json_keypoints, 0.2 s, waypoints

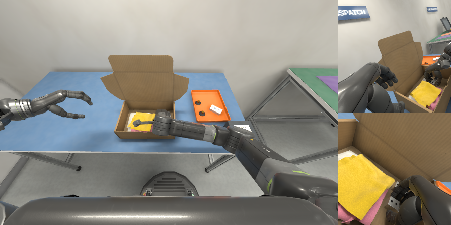R 420 58 822, 8 6 -99, 100 2 9, 29, tips 15 25 124, 21 69 125, 4 70 125, -13 69 122, -28 70 109. L 364 342 1021, 16 -57 -81, -74 47 -48, 44, tips 15 -17 124, 21 -76 125, 4 -76 125, -13 -76 122, -28 -78 110. Base. Head 0 52. Camera 83 3 1380, 59 0 -81, 0 -100 0
{"right": {"points": [409.9, 50.4, 941.5, 395.4, 57.1, 820.1, 444.7, 57.9, 824.3], "thumb": [14.8, 24.9, 124.4], "index": [21.1, 68.9, 125.3], "middle": [4.0, 69.8, 125.1], "ring": [-12.9, 68.7, 121.6], "little": [-28.0, 70.4, 109.4]}, "left": {"points": [344.1, 409.7, 1117.8, 340.0, 356.9, 1005.5, 387.2, 326.8, 1036.0], "thumb": [15.0, -17.2, 124.1], "index": [21.1, -75.9, 125.1], "middle": [4.1, -76.1, 125.5], "ring": [-12.7, -76.4, 121.8], "little": [-27.6, -78.2, 109.6]}, "base": [0.0, 0.0, 0.000], "head": [-0.001, 0.901]}

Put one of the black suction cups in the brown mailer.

{"right": {"points": [410.0, 50.4, 947.5, 395.1, 57.0, 826.0, 445.1, 58.0, 830.3], "thumb": [15.0, 24.5, 123.7], "index": [21.1, 67.9, 125.3], "middle": [4.0, 70.5, 124.6], "ring": [-12.9, 68.8, 121.6], "little": [-28.0, 70.6, 109.4]}, "left": {"points": [344.0, 408.9, 1118.3, 339.9, 356.2, 1006.0, 387.1, 326.1, 1036.4], "thumb": [15.1, -17.3, 124.2], "ring": [-12.0, -77.1, 121.1], "little": [-27.6, -78.1, 109.6]}, "base": [0.2, -0.7, 0.000]}
